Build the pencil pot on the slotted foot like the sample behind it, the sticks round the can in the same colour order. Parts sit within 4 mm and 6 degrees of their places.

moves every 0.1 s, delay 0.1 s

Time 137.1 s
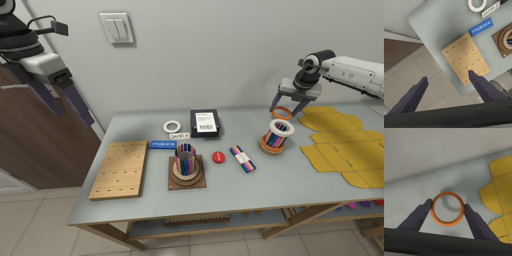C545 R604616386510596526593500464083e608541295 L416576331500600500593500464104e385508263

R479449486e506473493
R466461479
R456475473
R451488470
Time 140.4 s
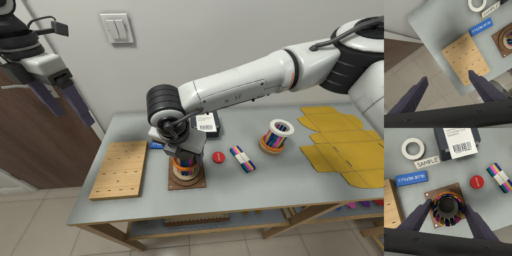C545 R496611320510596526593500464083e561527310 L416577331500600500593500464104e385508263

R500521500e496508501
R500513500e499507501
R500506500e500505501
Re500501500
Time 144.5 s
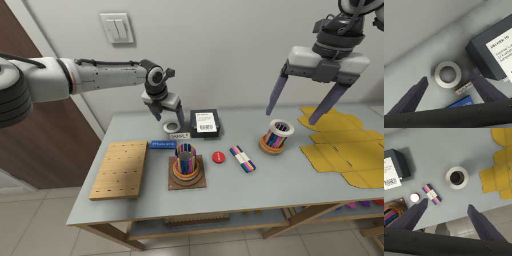C545 R570576332500600500593500464102e621525280 L477620373510596525593500464104e428532297

L502522506501500500494
L502517505
L501510503
hold
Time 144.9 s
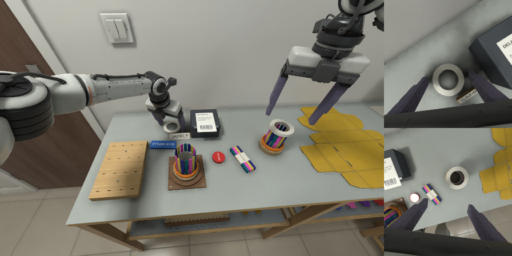C545 R570576332500600500593500464102e621525280 L477629375510596526593500464098e432540298

L500501500500500500494
hold
L500500500500500500494
hold
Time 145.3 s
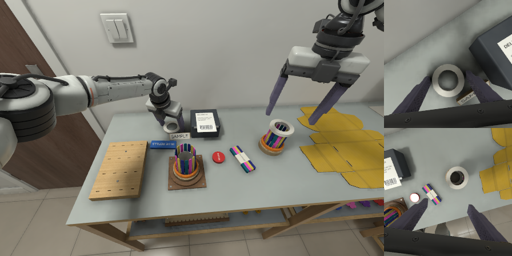C545 R570576332500600500593500464102e621525280 L477629375510596526593500464086e432541298

L500500500500500500494
hold
L500500500500500500494
hold
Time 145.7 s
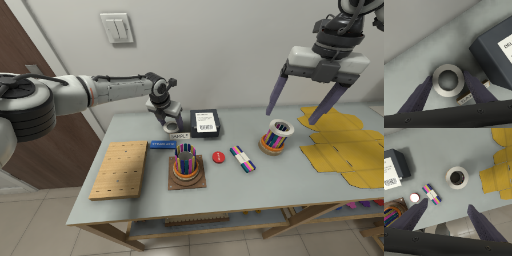C545 R570576332500600500593500464102e621525280 L477629375510596526593500464080e432541298

L500500500500500500494
hold
L500493500e500494500
L500480500e499485500
L500465498e496476499
L502453494
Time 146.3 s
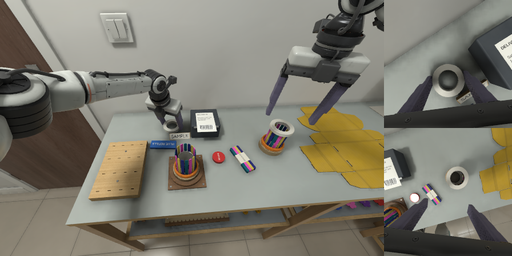C545 R570576332500600500593500464102e621525280 L477627375510596526593500464079e432537298

L505449486
L508452476499500500500
L511460465e486463487
L514471455e487463485
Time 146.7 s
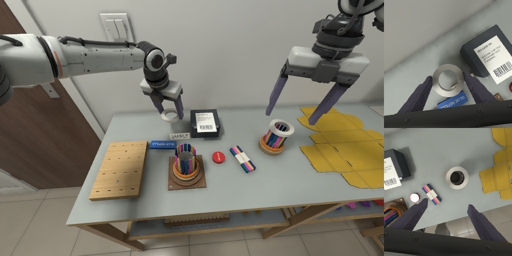C545 R570576332500600500593500464102e621525280 L480604369510596526593500464079e426523295

L516481449e488469485
L517487447e491473486
L518490446e495476487
L519491446e499477487
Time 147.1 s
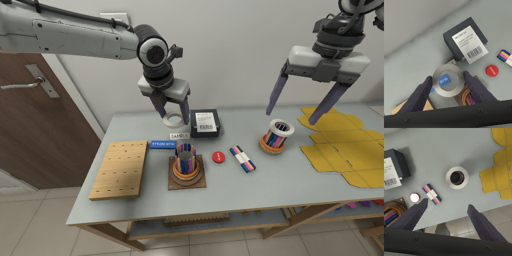C545 R570576332500600500593500464102e621525280 L486594348510596527593500464079e421508288

L518495448e503480489
L516501452e506484491
L512508464
L506514482
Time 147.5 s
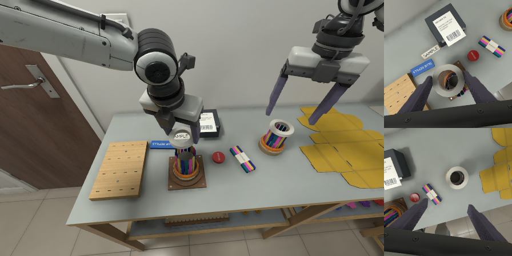C545 R570576332500600500593500464102e621525280 L494591325510596526593500464079e422498282

L502514495
L500508499
hold
hold
